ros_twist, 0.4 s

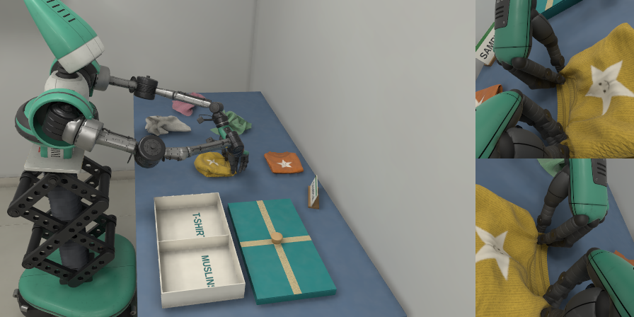R 667 -61 19, 0 0 -100, 40 92 0, 1, tips 15 36 125, 21 52 126, 9 53 126, -13 47 122, -28 49 110. L 656 47 18, 0 0 -100, -48 88 0, 0, tips 18 -40 125, 23 -55 126, 9 -53 126, -12 -47 122, -28 -49 109. Base. Camera 315 -1515 990, 21 83 -52, 98 -20 7

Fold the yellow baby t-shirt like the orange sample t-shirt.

right_twist: {linear: {x: -0.013, y: -0.001, z: 0.047}, angular: {x: 0.01, y: -0.11, z: 0.00}}
right_gripper: {position: 0.001}
right_thumb: {thumb_x: 0.000, thumb_y: 0.000, thumb_z: 0.000}
right_index: {index_x: 0.000, index_y: 0.000, index_z: 0.000}
right_middle: {middle_x: 0.000, middle_y: 0.000, middle_z: 0.000}
right_ring: {ring_x: 0.000, ring_y: 0.000, ring_z: 0.000}
right_little: {little_x: 0.000, little_y: 0.000, little_z: 0.000}
left_twist: {linear: {x: -0.013, y: -0.003, z: 0.046}, angular: {x: 0.01, y: -0.11, z: 0.00}}
left_gripper: {position: 0.000}
left_thumb: {thumb_x: 0.000, thumb_y: 0.000, thumb_z: 0.000}
left_index: {index_x: 0.000, index_y: 0.000, index_z: 0.000}
left_middle: {middle_x: 0.000, middle_y: 0.000, middle_z: 0.000}
left_ring: {ring_x: 0.000, ring_y: 0.000, ring_z: 0.000}
left_little: {little_x: 0.000, little_y: 0.000, little_z: 0.000}
cmd_vel: {linear: {x: 0.000, y: 0.000}, angular: {z: 0.000}}
